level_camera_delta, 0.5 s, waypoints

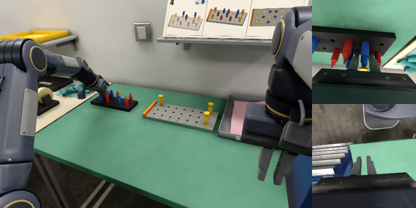R 177 279 227, 0 100 0, -90 0 43, 13. L -276 417 856, 25 82 52, -90 0 43, 25. Base. Camera 451, -3 49 87, 100 7 0

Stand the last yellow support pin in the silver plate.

R501500500 L500499499501500500475 B500500500
